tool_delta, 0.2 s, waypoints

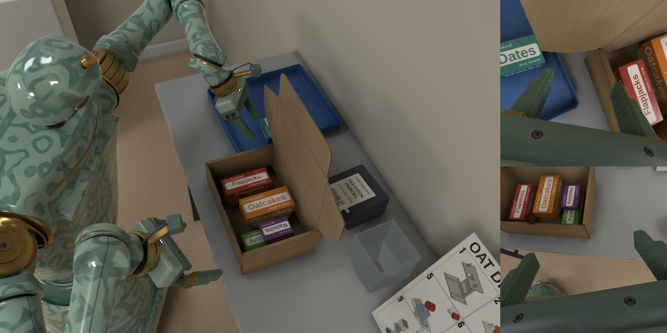R -97 760 403, 56 72 42, 60 0 -80, 110. L 7 870 820, 50 85 -18, -21 -8 -97, 67. Base. Camera 1005, 0 79 62, 100 0 0

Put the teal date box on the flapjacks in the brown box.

R500500500500500500500 L496425503466511547500 B500501499
